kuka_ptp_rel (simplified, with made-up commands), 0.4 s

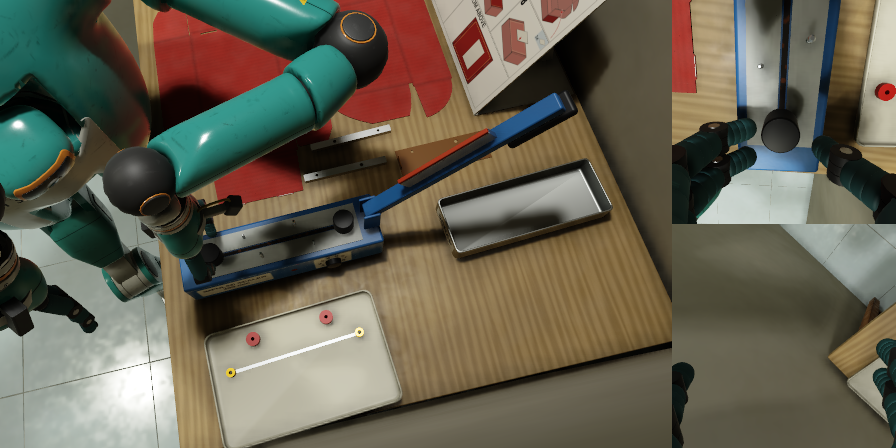R joints 121 41 -83 110 101 -107 -18, 391 -91 285, 20 -43 -88, -27 84 -48, 126, tips 0 -75 146, 12 74 147, -12 74 147. L joints 71 51 -57 130 -99 100 68, 330 120 119, 1 0 -100, 93 -37 1, 39, tips 0 29 146, 12 -28 147, -12 -27 147. Torso joints 473. Base. Camera 643 172 829, -30 17 -94, 58 81 -5

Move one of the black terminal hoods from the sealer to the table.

L: PTP_REL {A1 -2.10, A2 -0.41, A3 -1.86, A4 -0.45, A5 -3.38, A6 -1.43, A7 -0.79}
L: GRIP(36.5)
L: SET_thumb({thumb_x 0.0, thumb_y -0.8, thumb_z -0.2})
L: SET_index({index_x 0.0, index_y 1.7, index_z -0.2})
L: SET_middle({middle_x 0.0, middle_y 1.5, middle_z -0.1})
